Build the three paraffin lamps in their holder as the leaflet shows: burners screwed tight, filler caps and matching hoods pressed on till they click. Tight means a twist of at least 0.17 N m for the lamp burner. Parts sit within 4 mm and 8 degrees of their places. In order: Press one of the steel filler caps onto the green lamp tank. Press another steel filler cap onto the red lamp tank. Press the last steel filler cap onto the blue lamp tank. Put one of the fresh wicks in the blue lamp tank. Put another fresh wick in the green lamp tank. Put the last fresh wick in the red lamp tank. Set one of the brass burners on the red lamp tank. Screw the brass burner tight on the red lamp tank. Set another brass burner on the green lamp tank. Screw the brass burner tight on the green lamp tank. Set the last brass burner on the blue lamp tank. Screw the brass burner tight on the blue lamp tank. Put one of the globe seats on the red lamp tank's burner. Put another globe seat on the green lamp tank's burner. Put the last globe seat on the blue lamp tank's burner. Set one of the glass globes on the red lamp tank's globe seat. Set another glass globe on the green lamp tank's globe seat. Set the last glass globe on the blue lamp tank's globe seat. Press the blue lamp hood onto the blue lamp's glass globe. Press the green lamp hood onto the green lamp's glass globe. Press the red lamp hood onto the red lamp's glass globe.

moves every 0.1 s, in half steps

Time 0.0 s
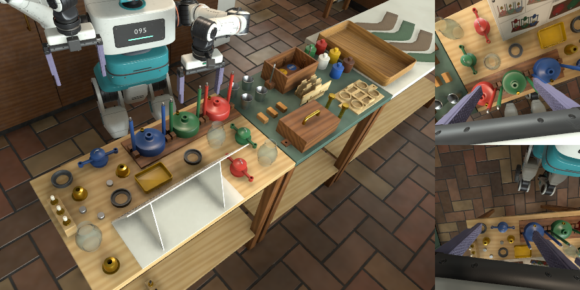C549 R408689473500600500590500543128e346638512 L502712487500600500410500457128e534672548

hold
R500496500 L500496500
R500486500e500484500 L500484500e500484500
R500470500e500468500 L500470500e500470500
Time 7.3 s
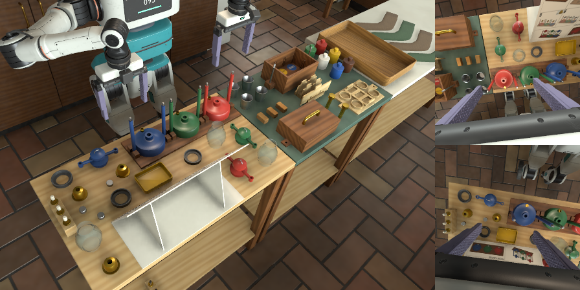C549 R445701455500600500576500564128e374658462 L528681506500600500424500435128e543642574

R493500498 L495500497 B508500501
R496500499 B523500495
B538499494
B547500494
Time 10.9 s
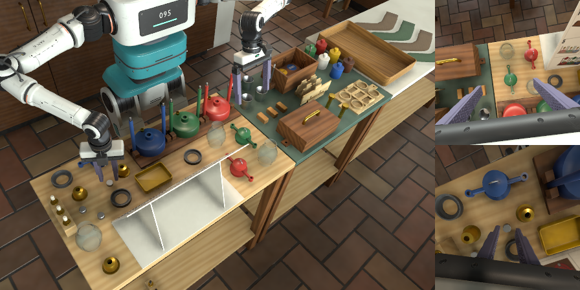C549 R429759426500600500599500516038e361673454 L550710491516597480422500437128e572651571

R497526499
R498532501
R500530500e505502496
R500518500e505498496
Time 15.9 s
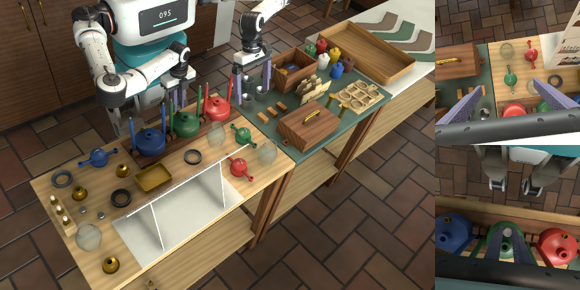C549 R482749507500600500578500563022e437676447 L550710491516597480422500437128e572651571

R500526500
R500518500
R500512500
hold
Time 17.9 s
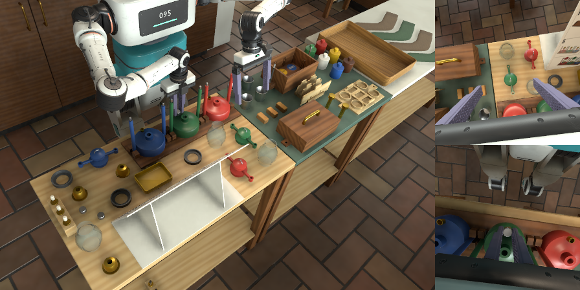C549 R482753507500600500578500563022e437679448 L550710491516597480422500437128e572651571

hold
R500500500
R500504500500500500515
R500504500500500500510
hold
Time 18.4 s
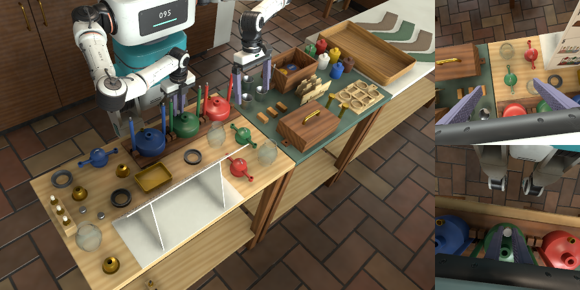C549 R482754507500600500578500563022e437679448 L550710491516597480422500437128e572651571

hold
hold
hold
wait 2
R500484500 L506500511
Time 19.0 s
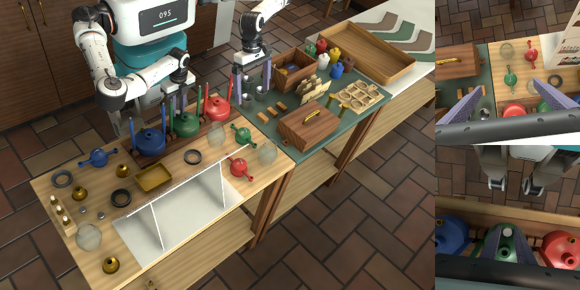C549 R482754507500600500578500563032e437679448 L550710491516597480422500437128e572651571

R503468497500502500500 L513500527500496500500
R512454486500506500500 L526500553500492500500
R522448472500512500504 L535500575500488500500
R539462452500522500500 L541500586500484500500
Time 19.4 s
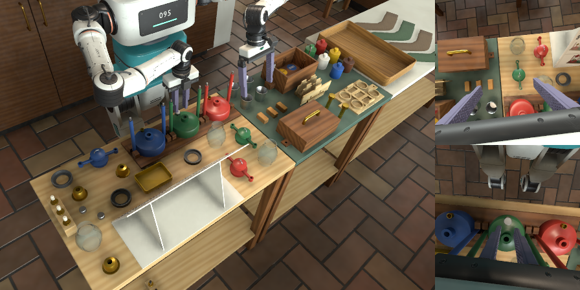C549 R486743502500600500582500557032e436674447 L557710504518596481427500431128e575652583

R549484431500530500500 L544500591500482500500
R544496414500540500500 L545500593501478502500
R528502407500548500500 L543500593503476501500
R498504404498552501500 L544500595502476499500
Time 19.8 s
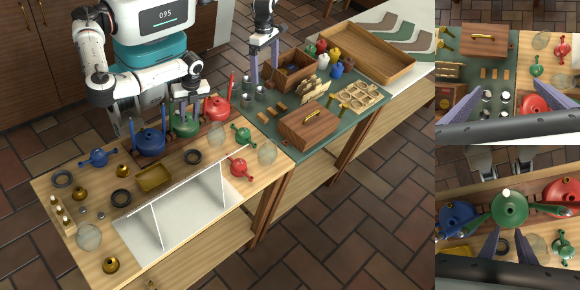C549 R494743483500600501596500528036e431673445 L566710525520597484439499420128e576656604

R467506406498558501500 L543500593502476499500
R447504410499562498500 L543500593502478499500
R436504414499564498505 L543500593502478499500
R430506415498568501500e407492492 L544500595502478499500
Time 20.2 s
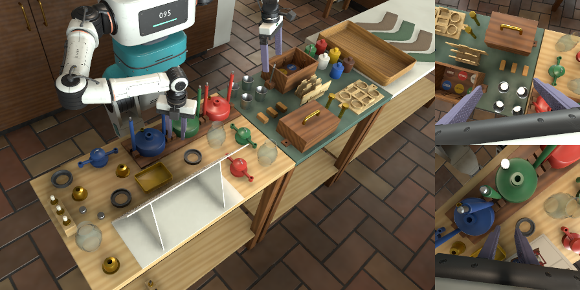C549 R482744463501600500598499479036e412673441 L576710546523596487454499411128e571661625

R431506417499570503500 L543500593503482501500
R433504417501570502500 L541500588503486501500
R432504415500570500497 L539500580502488499500
R432504415498570501500 L527500558
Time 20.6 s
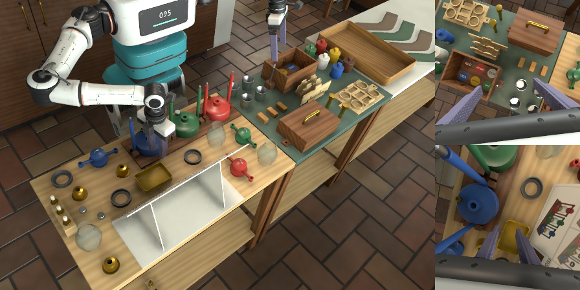C549 R467745444500600500573500431041e393672441 L584710565524597490464500407128e561666641

R433506417498570501500 L516500537
R432506415498568501500 L507500516
R432504415501564502500
R432504415501560502500
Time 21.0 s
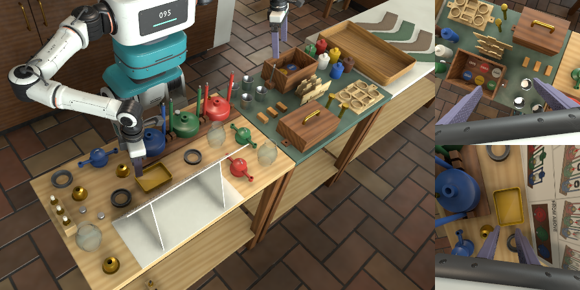C549 R452746425500600501529501404038e381672445 L586710568524597491464500407128e558668645

R433506417498556501500
R433504417498552501500
R433504417498546501500e480494509
R435508418498538501500e489494506 Le500504500
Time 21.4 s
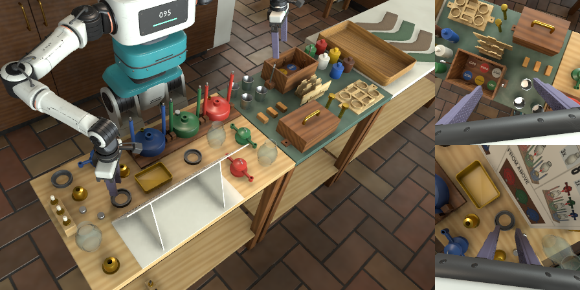C549 R437747407500600501491501400038e375672447 L586710568524597491464500407128e558667645

R439514423498530501500e496498501 L502502499
R453532440498516501500
R469548457 L500500500
R482550478
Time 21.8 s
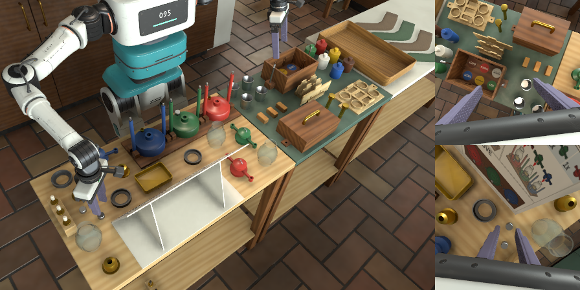C549 R428755395500600501480501402038e375673447 L586710568524597491464500407128e558668645

R494538494
R499520498
hold
hold
hold
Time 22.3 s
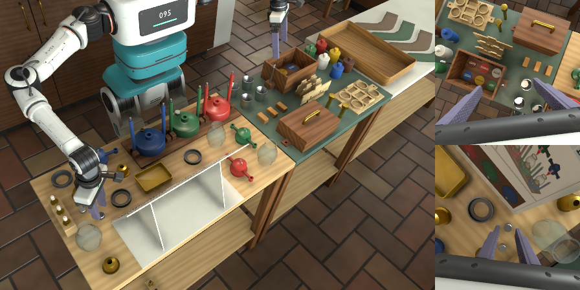C549 R427759394500600500481500402038e376675447 L586710568524597491464500407128e558668645

R502514499
R502528499
R501532502
R500530500
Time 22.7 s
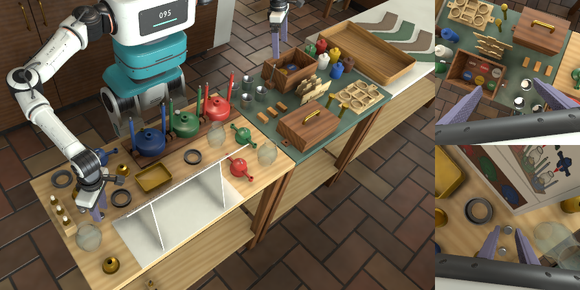C549 R427763394500600500481500402038e377677446 L586710568524597491464500407128e558668645

R500518500
hold
hold
R500500500500500500476
hold
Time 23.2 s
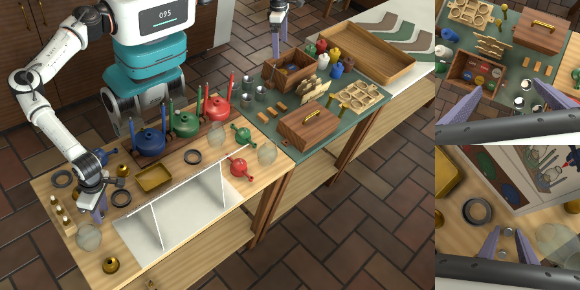C549 R427766394500600500481500402038e378677446 L586710568524597491464500407128e558668645

R500500500
hold
hold
hold
hold
R500500500500500500490
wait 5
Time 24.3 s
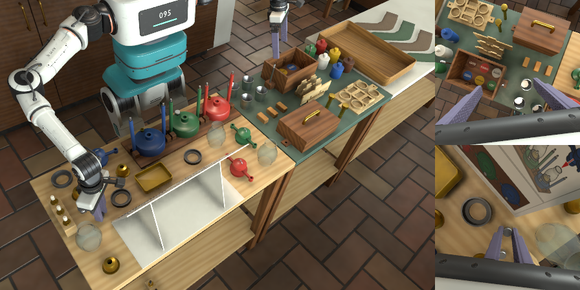C549 R427766394500600500481500402022e378677446 L586710568524597491464500407128e558668645

R500484500
R503466503
R511448515
R523440532500502500500
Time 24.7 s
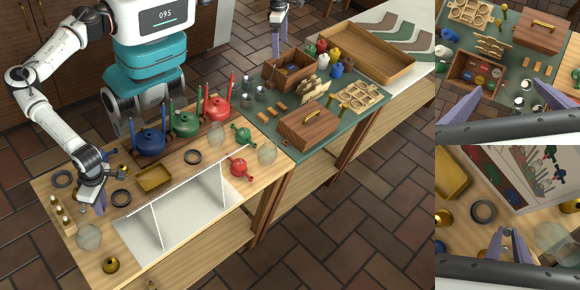C549 R429757396500600499480499402022e376675447 L586710568524597491464500407128e558668645

R543450553502506499500
R556466570503508501500
R566478579503510501500
R569482583502512499500
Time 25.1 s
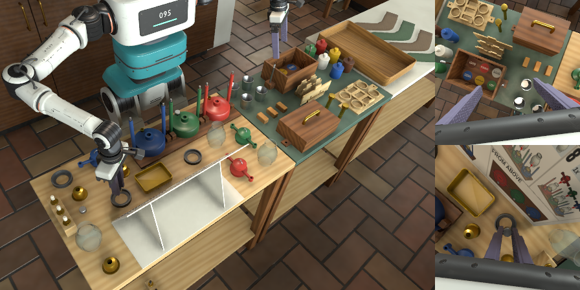C549 R442750412500600500474500404022e375673447 L586710568524597491464500407128e558668645

R568484585502512499500e520494491
R568484585502512499500e530494488
R568484585500514500500e537494486
R570484585500514500500
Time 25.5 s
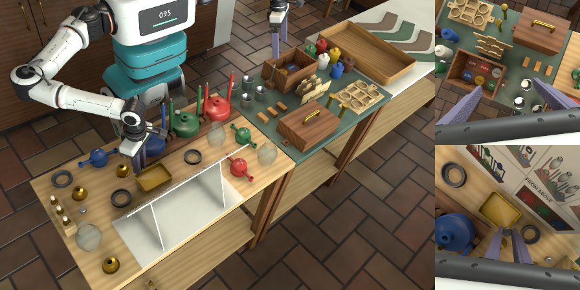C549 R457746431500600499464499407022e382672444 L586710568524597491464500407128e558668645

R570482585502514499500
R570482585502516499500
R568484585502516499500
R568484585502516499500
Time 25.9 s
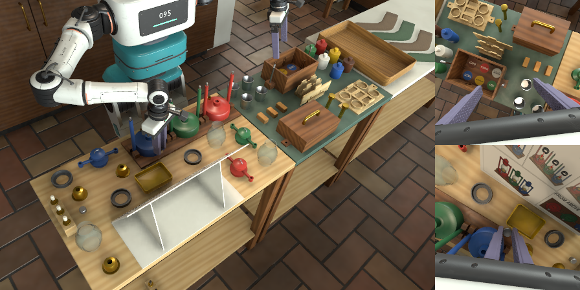C549 R472742450500600500453500411022e396672441 L586710568524597491464500407128e558668644

R568484585502516499500
R570484585500518500500
R569484583500518500500
R569482583502516499500e590492511
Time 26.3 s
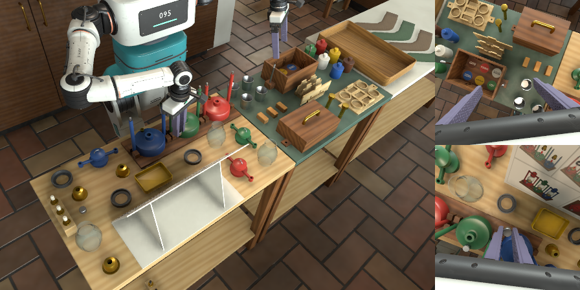C549 R487739469499600500442499418022e416672441 L586710568524597491464500407128e558668644

R568482585501516497500e590488517
R568484585499516498500
R570484585500514500500
R570482585502514499500
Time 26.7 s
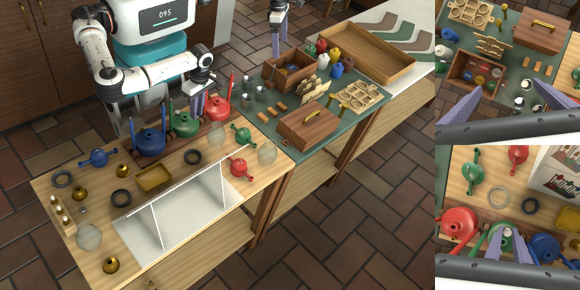C549 R503735489499600500433499426022e437670447 L586710568524597491464500407128e558667645

R568484585501514497500
R568484585499512498500
R568482585499512498500
R562482587499512498500
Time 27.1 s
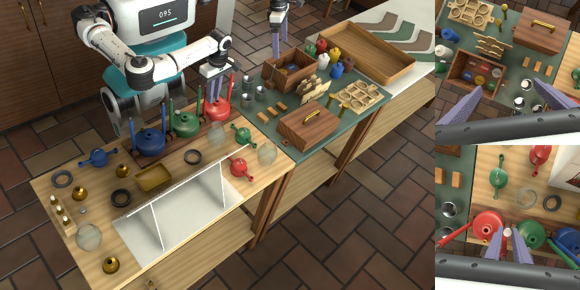C549 R517731508499600500426499433022e457668460 L586710568524597491464500407128e558667645

R542484589501510497500
R518486589501508497500
R491494581
R470504571500502500500
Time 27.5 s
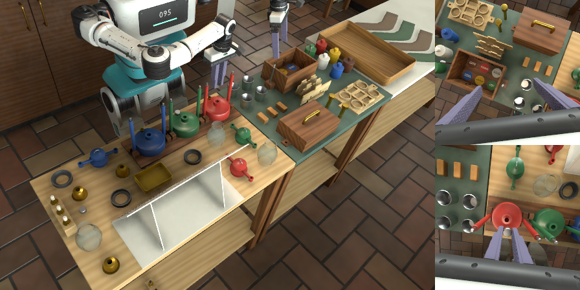C549 R519729527500600499423500437022e468666471 L586710568524597491464500407128e558667645

R469528552
R475548533
R486550515
R496540506
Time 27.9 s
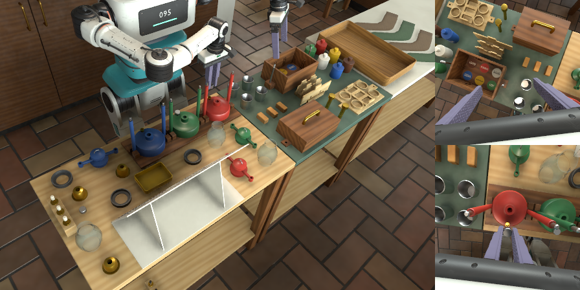C549 R515738533500600500422500437022e469671473 L586710568524597491464500407128e558668645

R500520500
R500506500
hold
hold
R500510500
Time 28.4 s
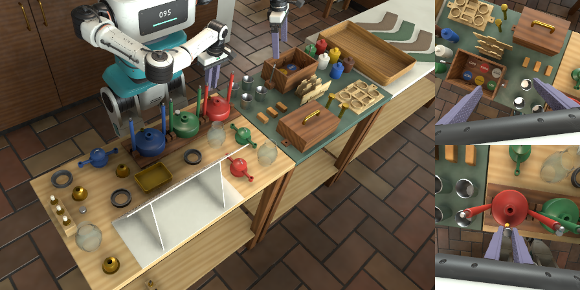C549 R515740533500600500422500437022e469672473 L586710568524597491464500407128e558668645

R498524501
R498538501
R500546500
R500538500
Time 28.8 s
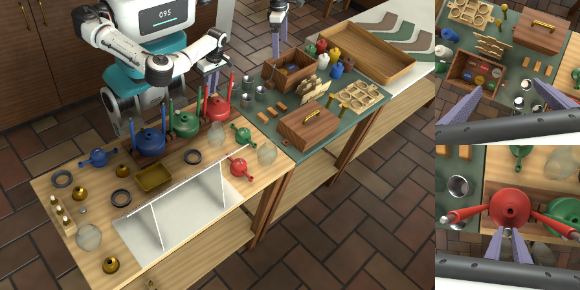C549 R514749533500600500422499437022e469676474 L586710568524597491464500407128e558668645

R500524500
R500516500
R502512499
R500506500
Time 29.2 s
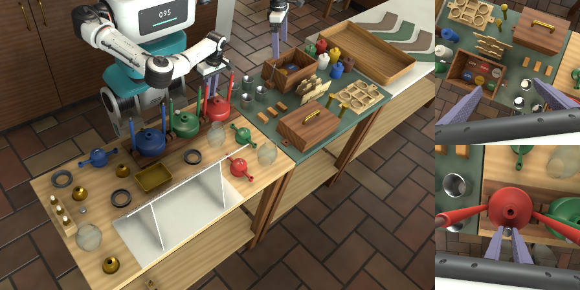C549 R514751533500600500422500437022e469678474 L586710568524597491464500407128e558667645

hold
hold
R501504497
R501502497
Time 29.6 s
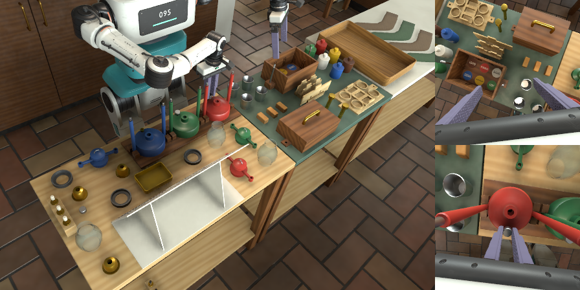C549 R514751533500600500422500437022e469678474 L586710568524597491464500407128e558668645

hold
R504502499
R502502499
hold
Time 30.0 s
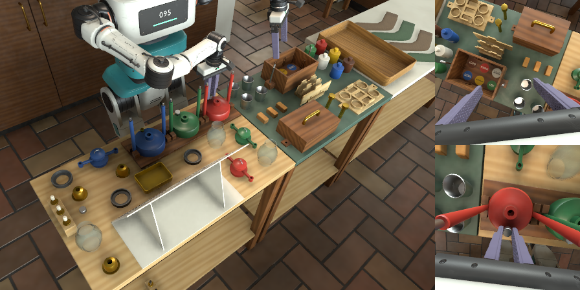C549 R515752533500600500422500437022e469678474 L586710568524597491464500407128e558668645

R499500503
R499500503
R498500501
R497498499
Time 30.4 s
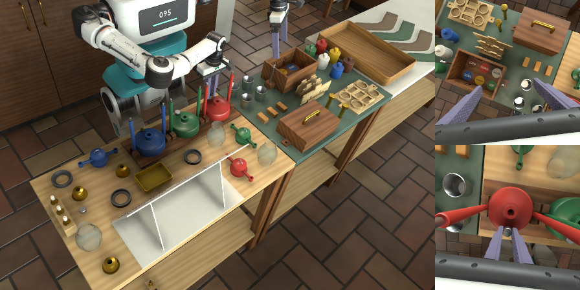C549 R514752533500600500422500437022e469678474 L586710568524597491464500407128e558668645

R499498496
hold
R501500497
R503502497
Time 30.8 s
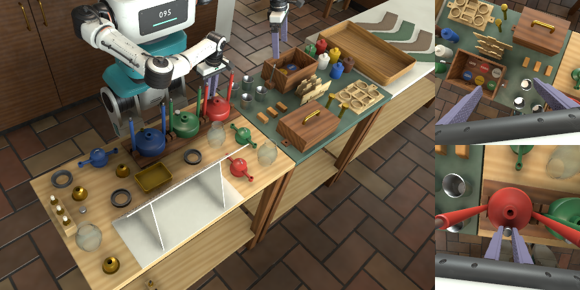C549 R514752533500600500422500437022e469678474 L586710568524597491464500407128e558668645

R502502499
R501504502
hold
hold
hold
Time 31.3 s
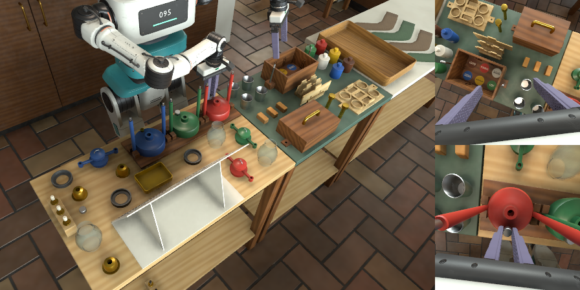C549 R515752533500600500422500437022e469678474 L586710568524597491464500407128e558668645

R498506501
R498512501
R500514500
R500514500
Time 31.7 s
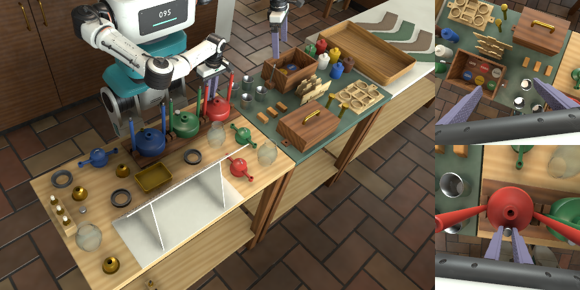C549 R514754533500600500422500437022e469679474 L586710568524597491464500407128e558667645

hold
hold
R501506502
R501502502
R501496502
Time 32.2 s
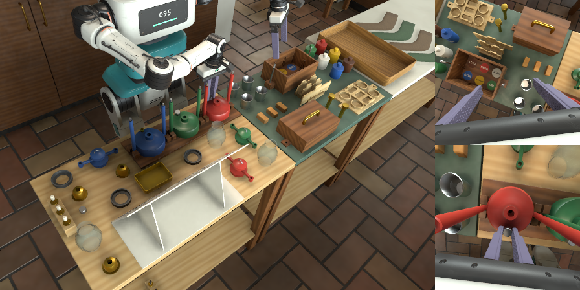C549 R515754533500600500422500437022e469679474 L586710568524597491464500407128e558668645

R500494500
R500494500
hold
hold
R500500500
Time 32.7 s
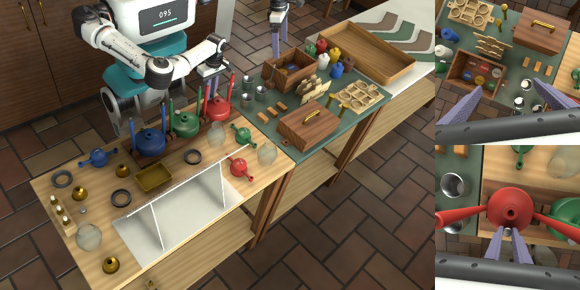C549 R515753533500600500422500437022e469678474 L586710568524597491464500407128e558668645

R500502500500500500514
R500502500500500500510
hold
hold
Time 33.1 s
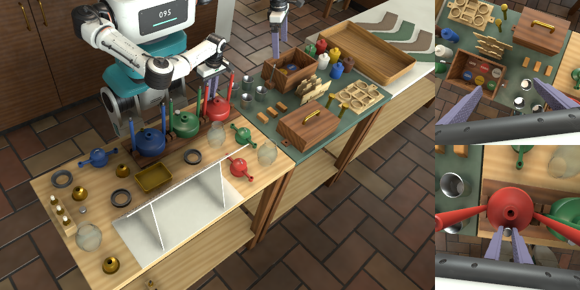C549 R515754533500600500422500437022e469679474 L586710568524597491464500407128e558667645

hold
hold
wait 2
R500486500
R500468500
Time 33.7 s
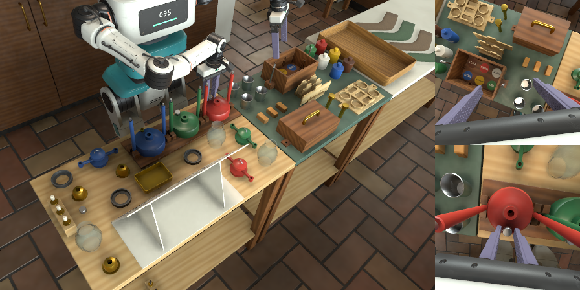C549 R515752533500600500422500437032e469678474 L586710568524597491464500407128e558668645

R508448491
R518438477500498500500
R534454457503496501500
R545476439503494501504
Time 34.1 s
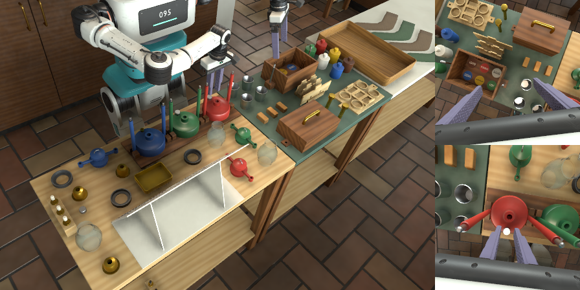C549 R519741528500600501423500436032e468672472 L586710568524597491464500407128e558668645

R545492424503492501500
R534500417501490502500
R506504414501488502500
R476504415503488501500
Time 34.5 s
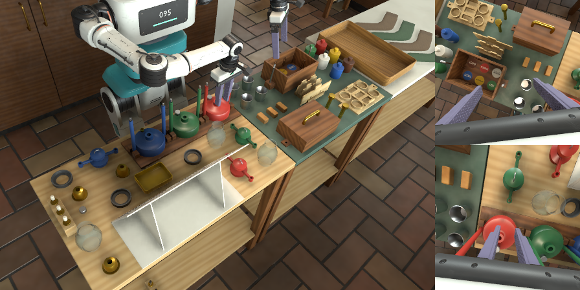C549 R525740510498600502429500430036e464671467 L586710568524597491464500407128e558668645

R448504418503486501500
R428506422501484502500
R421506425501484504500
R419504426504484505500
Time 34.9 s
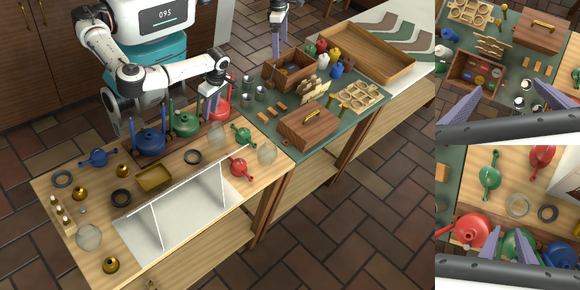C549 R511741492496600503437500422036e448672453 L586710568524597491464500407128e558668645

R417504426504482505500
R417506426502482506505
R419506426502482506500
R419504426502480506500
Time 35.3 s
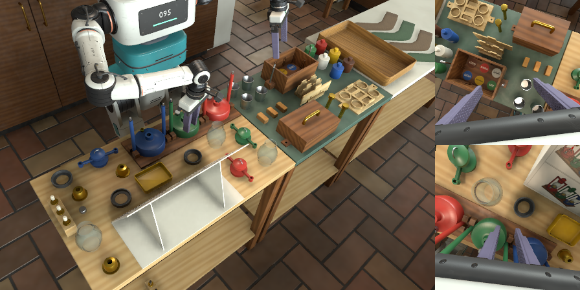C549 R493743476493600505449500414041e428672444 L586710568524597491464500407128e558668645

R419504426502480506497
R419504426502480506500
R419504426502482506500
R419504426502482506500
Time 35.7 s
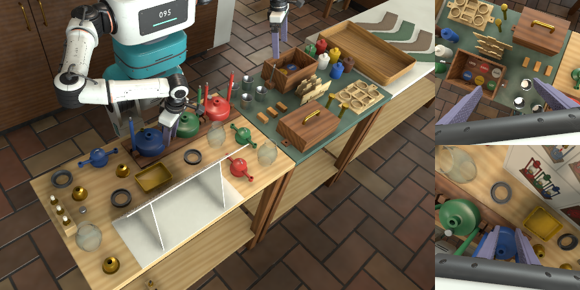C549 R475743459489599505462501407038e409672440 L586710568524597491464500407128e558668645

R419506426500480506500
R418506424500482506500
R418504424500482506500
R418504424500482506500
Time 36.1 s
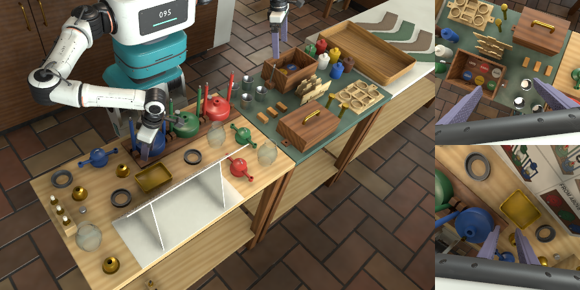C549 R457744442484599504476500403038e393671441 L586710568524597491464500407128e558668645

R420504423502484506500
R420504423501484504500
R419504426499484504500
R419504426499486504500
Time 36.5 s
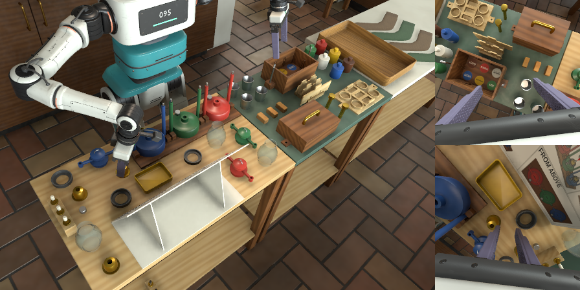C549 R439745425481598503488501401038e381671445 L586710568524597491464500407128e558668645

R420506423499488504500
R421506425499488504500
R421508427499490503500
R427514431499494503500
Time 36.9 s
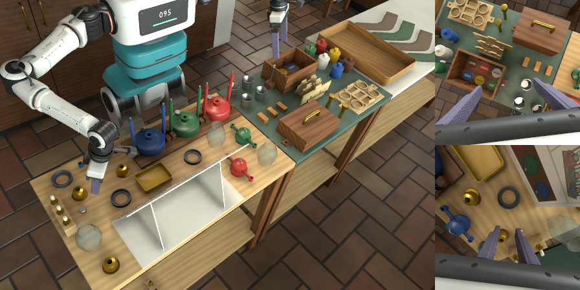C549 R421747408478598502497501400038e374671447 L586710568524597491464500407128e558668645

R445532447e491500505
R462548462
R481546479
R491538492
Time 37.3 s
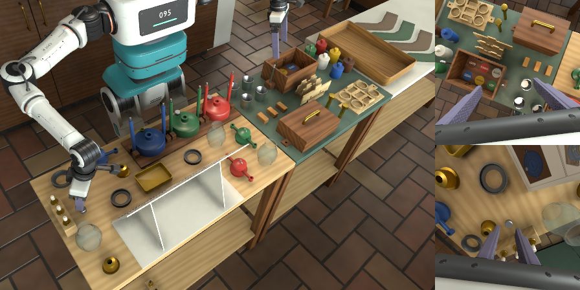C549 R412756399477597502498501400038e374672447 L586710568524597491464500407128e558668645

R499520498
R502506499
hold
R500500500
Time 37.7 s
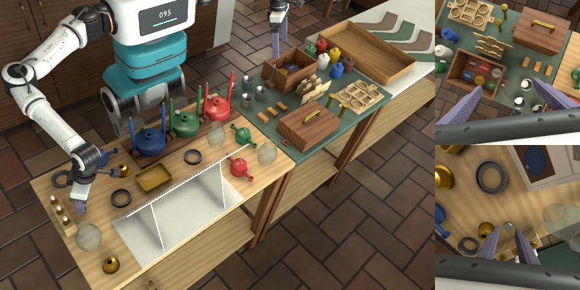C549 R412758399477597501498500400038e374673447 L586710568524597491464500407128e558668645

R500502500
R498514501
R497526499
R497532499
